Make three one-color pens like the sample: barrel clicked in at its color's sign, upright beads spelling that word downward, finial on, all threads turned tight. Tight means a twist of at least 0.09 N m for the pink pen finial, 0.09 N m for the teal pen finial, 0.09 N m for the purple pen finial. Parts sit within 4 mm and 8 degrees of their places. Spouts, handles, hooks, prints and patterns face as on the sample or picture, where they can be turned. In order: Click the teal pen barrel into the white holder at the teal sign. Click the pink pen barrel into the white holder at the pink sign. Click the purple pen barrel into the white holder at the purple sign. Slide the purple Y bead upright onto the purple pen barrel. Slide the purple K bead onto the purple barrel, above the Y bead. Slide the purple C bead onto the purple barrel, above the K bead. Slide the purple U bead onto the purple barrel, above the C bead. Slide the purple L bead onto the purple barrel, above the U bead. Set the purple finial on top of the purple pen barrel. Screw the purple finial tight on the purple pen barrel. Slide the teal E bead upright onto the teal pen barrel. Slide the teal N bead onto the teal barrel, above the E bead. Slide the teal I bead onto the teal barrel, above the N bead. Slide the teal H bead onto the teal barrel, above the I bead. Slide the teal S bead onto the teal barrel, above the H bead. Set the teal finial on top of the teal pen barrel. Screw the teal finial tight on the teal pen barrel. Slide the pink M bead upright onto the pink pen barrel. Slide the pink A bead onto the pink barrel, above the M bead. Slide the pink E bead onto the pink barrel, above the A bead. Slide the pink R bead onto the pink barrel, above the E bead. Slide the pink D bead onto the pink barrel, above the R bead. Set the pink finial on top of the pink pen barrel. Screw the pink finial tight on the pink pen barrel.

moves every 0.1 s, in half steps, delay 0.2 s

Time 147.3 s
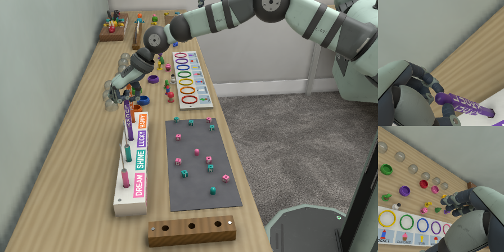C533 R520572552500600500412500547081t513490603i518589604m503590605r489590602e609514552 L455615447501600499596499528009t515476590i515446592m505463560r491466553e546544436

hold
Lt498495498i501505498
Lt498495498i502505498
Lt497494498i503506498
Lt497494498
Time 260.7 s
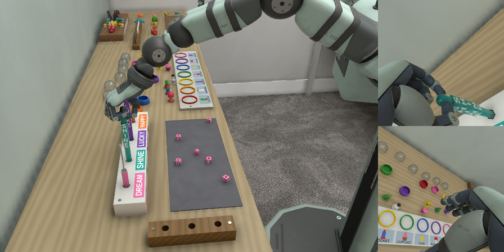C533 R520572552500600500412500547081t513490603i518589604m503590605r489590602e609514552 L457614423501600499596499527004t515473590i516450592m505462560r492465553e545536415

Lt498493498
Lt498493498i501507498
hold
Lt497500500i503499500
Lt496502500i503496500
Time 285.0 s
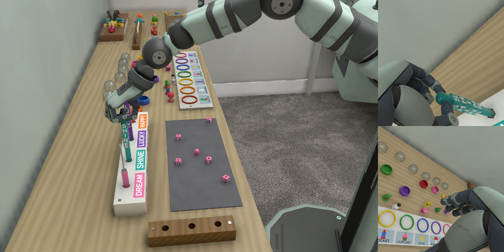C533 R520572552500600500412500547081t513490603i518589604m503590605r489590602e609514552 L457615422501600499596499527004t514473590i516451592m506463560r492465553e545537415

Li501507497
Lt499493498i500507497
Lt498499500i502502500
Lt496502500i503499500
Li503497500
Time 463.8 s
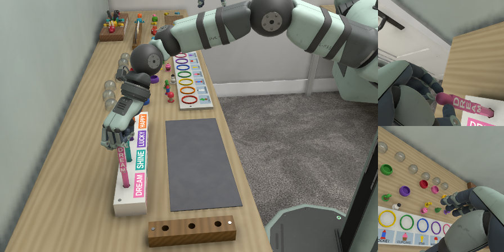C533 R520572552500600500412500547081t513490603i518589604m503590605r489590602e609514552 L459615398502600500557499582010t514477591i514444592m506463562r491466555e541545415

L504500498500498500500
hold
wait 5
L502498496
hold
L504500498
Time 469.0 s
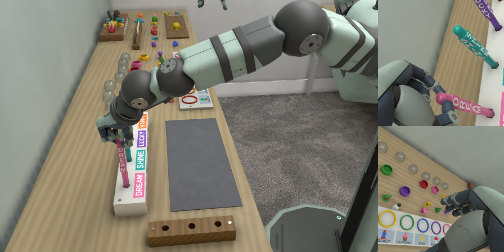C533 R520572552500600500412500547081t513490603i518589604m503590605r489590602e609514552 L459615398501600500579499439003t516473590i515451593m506462553r491464546e546544384

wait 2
Lt501483490i504518487
Lt500494497i501507496
Lt500501500i500500501
Li500499500
Lt500501500i500499500
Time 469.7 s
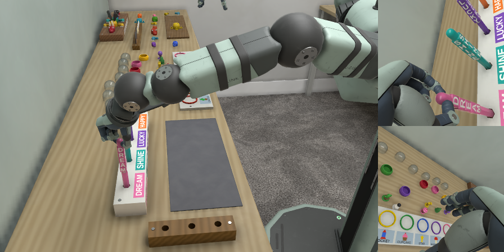C533 R520572552500600500412500547081t513490603i518589604m503590605r489590602e610514552 L458615398501600500572499431003t516473590i515451593m506462553r491464546e544549383

Lt500501500i500499499
Lt500503500i500497499
Lt499506500i499494499m500501503r500501502
Lt499504500m500500505r501502505
Lt499501500i500497499m500500505r501502506
Lt499498500i500500499m500500505r501502506
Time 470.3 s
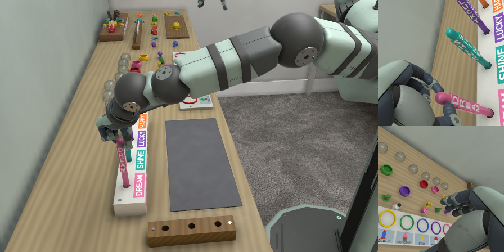C533 R520572552500600500412500547081t513490603i518589604m503590605r489590602e609514552 L459615398501600500572499431011t516478590i514445592m506463554r491464547e544549383

Li500501500m499501504r500501504
Lm499501504r500500503
hold
hold
hold
hold
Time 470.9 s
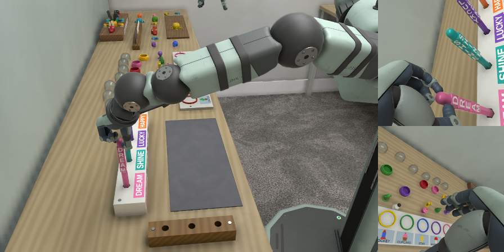C533 R520572552500600500412500547081t513490603i518589604m503590605r489590602e609514552 L459615398501600500572499431010t515477590i514444592m505464562r492466555e544549383

L504496504
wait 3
L504498500500496500500
L504498500500490500500
L504498502500482500500
L504498502500474500500
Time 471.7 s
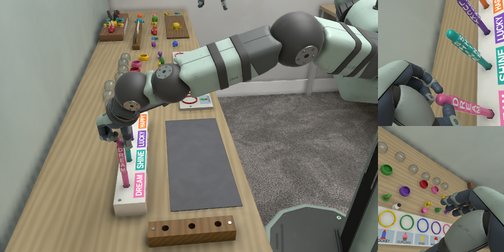C533 R520572552500600500412500547081t513490603i518589604m503590605r489590602e609514552 L459615399501600500573499431010t515477590i514444592m505464562r492466555e544548383

L504498500500468500500
L504496500500464500500
L504498500498462500500
L504498500498462500500
L504498500500462500500
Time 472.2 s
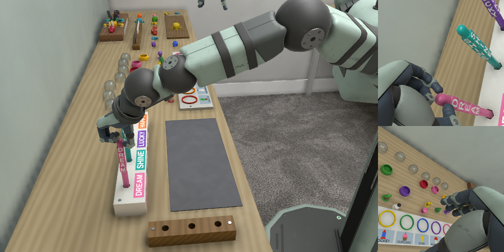C533 R520572552500600500412500547081t513490603i518589604m503590605r489590602e609514552 L459615398502600500587499451010t515477590i514444592m505464562r492466555e547541385

L502498500500462502500
L502498500500462502500
L504498500500464500500
L504498500500464500500
L502498500498462500500
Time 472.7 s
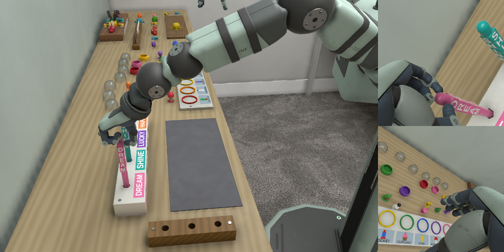C533 R520572552500600500412500547081t513490603i518589604m503590605r489590602e609514552 L459615398501600500599499484010t515477590i514444592m505464562r492466555e548536390

L504498502498462500500
L504498502500464500500
L504498500500464500500
L502498500500462500500
L502500498500462500500
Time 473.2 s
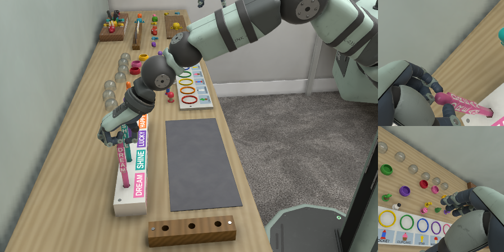C533 R520572552500600500412500547081t513490603i518589604m503590605r489590602e609514552 L459615398501600500598499517010t515477590i514444592m505464562r492466555e548534396

L502498498500464500500
L504498500500466500500
L504498500500470500500
L502498500500478500500
L504500500498486500500
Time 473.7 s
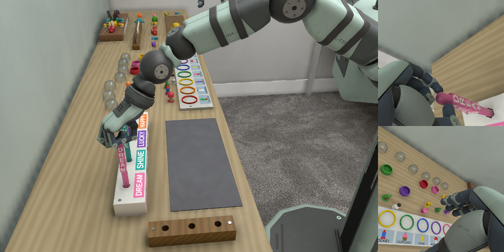C533 R520572552500600500412500547081t513490603i518589604m503590605r489590602e609514552 L459615398502600500587499549010t515477590i514444592m505464562r492466555e545536404

hold
L502498498500498500500
L502498498
hold
hold
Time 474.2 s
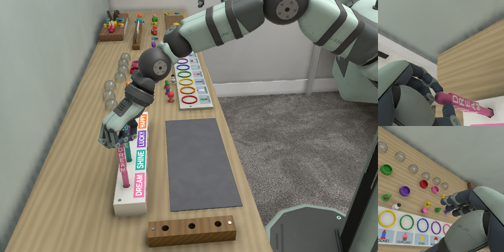C533 R520572552500600500412500547081t513490603i518589604m503590605r489590602e609514552 L459615398502600499581499559010t515477590i514444592m505464562r492466555e544537407

hold
L502498498
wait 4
L502500498i500502500
Lt500496500i501505500
Li501505500
Li501505500
Lt500501500i501505500
Li500501499
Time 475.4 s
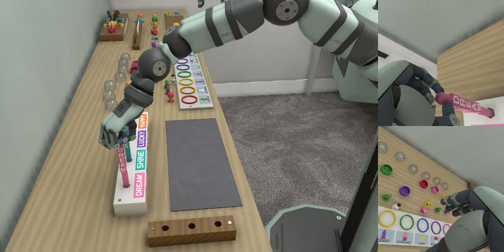C533 R520572552500600500412500547081t513490603i518589604m503590605r489590602e609514552 L459615397502600500581499559006t515474591i515447592m505464562r492466555e544538407

Lt501493496i501509495m500500499r500500499
L504498500t502483490i503516489m501500497r500500497
Lt503477486i505520485
Lm500500497
Lt503477486i505521485m500500497r500500498
Lr500500498
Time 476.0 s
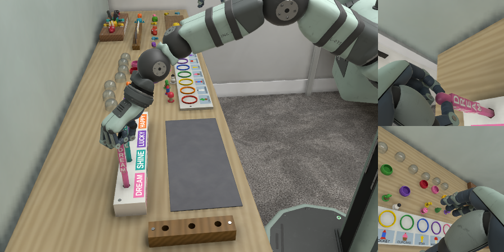C533 R520572552500600500412500547081t513490603i518589604m503590605r489590602e609514552 L459615397502600499581499559003t515473590i515451591m506464559r492466553e544537407

Lm500500497r500500498
L502498500500502500500i505522483r500500498
L502498500500516500500
L502498500500532500500m500500498r500500498
L502498500500540500500
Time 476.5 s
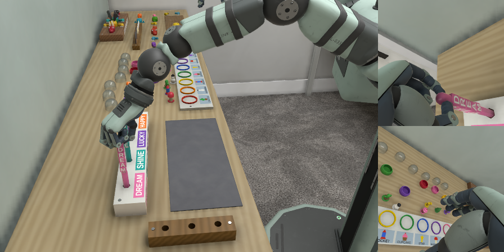C533 R520572552500600500412500547081t513490603i518589604m503590605r489590602e609514552 L459615397502600499582499558003t515473590i515450592m505464556r492466550e544537407

L502498500500542500500
L502498502500542500500t501478485m500499499r500499499
L502498502502542500500
L502498502502540500500
L502498504500540500500
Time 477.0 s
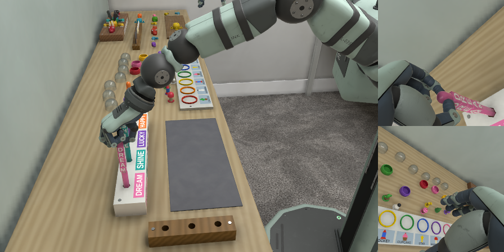C533 R520572552500600500412500547081t513490603i518589604m503590605r489590602e609514552 L459615397502600499597499525003t518472591i515451592m505463554r492465548e547534399

L504498504500542500500t499478485m500499499r499499499
L504498504500540500500
L504498504500530498500
L504498504500520498500
L504498504502514500500
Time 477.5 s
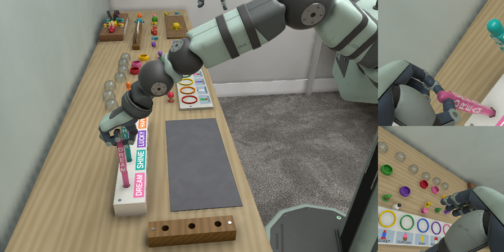C533 R520572552500600500412500547081t513490603i518589604m503590605r489590602e609514552 L459615397501600499600499490003t518472591i515451592m505462552r491464547e548535391

L504498504502514500500
L504498504500514498500
L504498504500514498500
L504498504500514500500
L504498504500514500500
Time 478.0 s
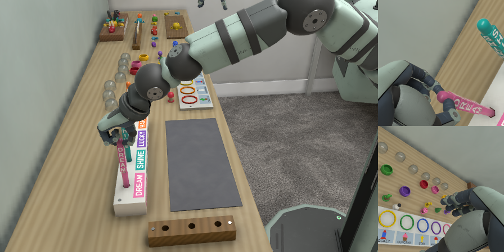C533 R520572552500600500412500547081t513490603i518589604m503590605r489590602e609514552 L459615397501600500597499477003t518472591i515451592m505462552r491464547e548536389

L506498504500514498500
L506498504500514498500
L504498504500512498500
L506498504500512500500t498479485i505522482
L506498504500514500500
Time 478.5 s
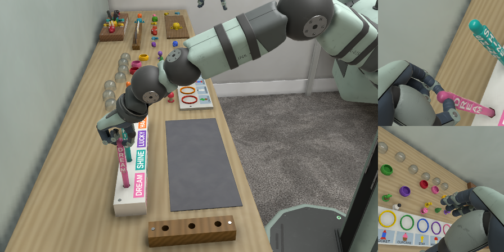C533 R520572552500600500412500547081t513490603i518589604m503590605r489590602e609514552 L459615397501600500594499465003t518472591i515450592m505462552r491464547e548538387

L506498504500514498500
L504498504500514498500
L506498504500514498500
L506498504500514498500
L506498502500512498500
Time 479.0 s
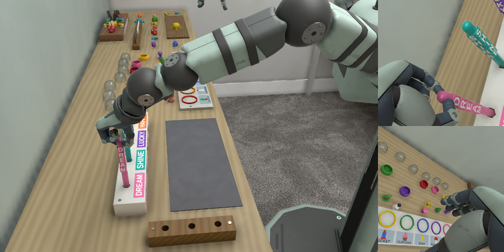C533 R520572552500600500412500547081t513490603i518589604m503590605r489590602e609514552 L458615398501600500588499453003t518472591i515450592m505462552r491464547e547540386

L506498502500508500500
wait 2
Lt498483490i504518487
Lt499494497i502507497
Lt500501500i500500501
Li500499500
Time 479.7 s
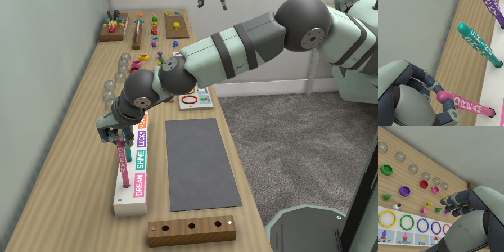C533 R520572552500600500412500547081t513490603i518589604m503590605r489590602e610514552 L458615398501600500585500447003t518472591i515450592m505462552r491464547e546542385

Lt500501500
Lt500501500i500499499
Lt500503500i499498499
Lt499507500i499493499m500501503r500501502
Lt498507501i499492499m500501505r501502505
Lt497505500i499494500r501502506
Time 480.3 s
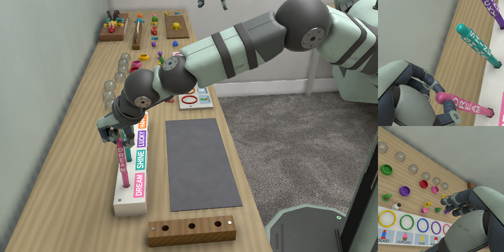C533 R520572552500600500412500547081t513490603i518589604m503590605r489590602e609514552 L459615398501600500585499447007t518474591i515448592m505462552r491464547e546542385

Li500498500m500500505r500501505
Lt498500499m500500505r500500504
hold
Lm500500503r500500502
hold
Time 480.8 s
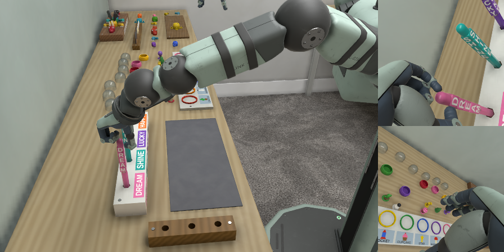C533 R520572552500600500412500547081t513490603i518589604m503590605r489590602e609514552 L459615398501600500585499447016t515480591i514441592m505463559r491466554e546542385

hold
hold
hold
L504498504
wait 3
L502486500
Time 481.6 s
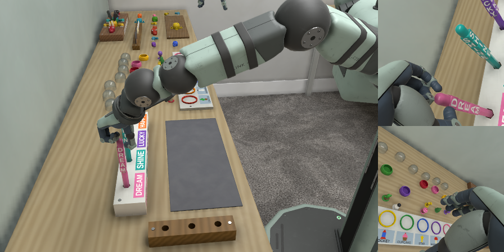C533 R520572552500600500412500547081t513490603i518589604m503590605r489590602e609514552 L459615398501600500585499447015t514480590i514441592m505463562r492466555e546542385

L502472500t500502500i500499500
L508452504500498500500t499505500i499495500
L514442507500496500500t499508500i499492499
L518452509500484500500t499511502i499489501
L518472511500472500500t499512506i499489505
L520484511500466500500t499509507i499492507
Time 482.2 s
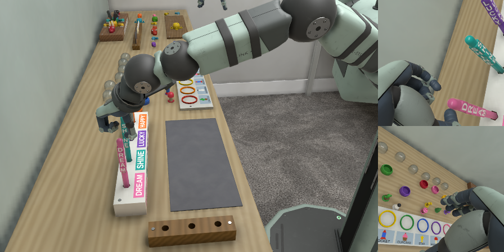C533 R520572552500600500412500547081t513490603i518589604m503590605r489590602e609514552 L460607399501600500586499448022t514484590i513437592m505463562r492466555e549537385

L520488511500464500500i500494506e517468515
L523488513500464500500t500503503
L525486515500466498500
L525486515498466500500
L523486513498466500500
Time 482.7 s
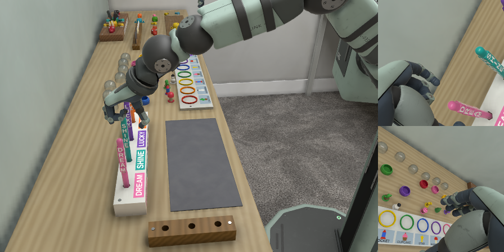C533 R520572552500600500412500547081t513490603i518589604m503590605r489590602e609514552 L464602401501600500597499475041t512497598i513424599m505463562r492466555e555527389

L523486513500466500500
L523486513500466500500
L523488513500468500500
L522490511500472500500
L516492509500480500500
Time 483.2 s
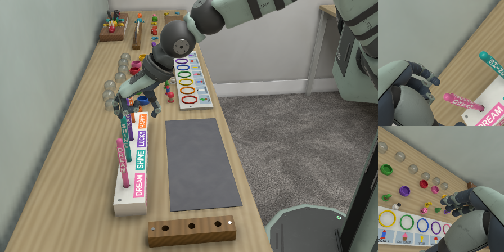C533 R520572552500600500412500547081t513490603i518589604m503590605r489590602e609514552 L470599405502600500600498506041t513497599i513424599m505463562r492466555e559520396

L510494504498488500500
L506496502500494500500
hold
L502500498500500500500
hold
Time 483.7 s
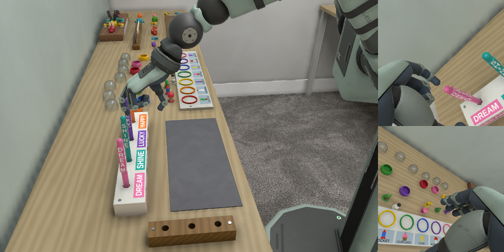C533 R520572552500600500412500547081t513490603i518589604m503590605r489590602e609514552 L473597407501600499597499523041t513497599i513424599m505463562r492466555e561517401

hold
hold
hold
hold
hold
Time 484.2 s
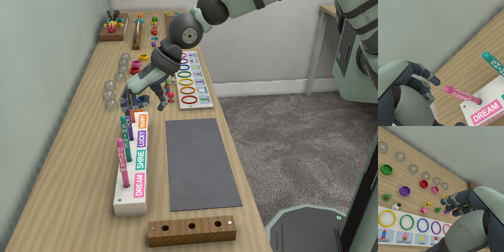C533 R520572552500600500412500547081t513490603i518589604m503590605r489590602e609514552 L473597406502600499597499523041t513497599i513424599m505463562r492466555e561517401

hold
hold
hold
